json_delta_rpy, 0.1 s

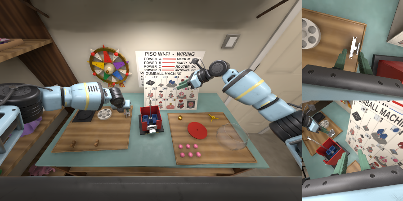R 611 -172 273, 35 63 -70, 87 -49 0, 29. L 583 186 84, 34 1 -94, 3 -100 0, 32. Base. Head 0 44. Camera 121 0 627, 72 0 -70, 0 -100 0

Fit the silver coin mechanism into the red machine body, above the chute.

{"left": {"position": {"x": 0.0, "y": 0.4, "z": -9.3}, "rotation": {"roll": 0.0, "pitch": -0.2, "yaw": 0.2}}}
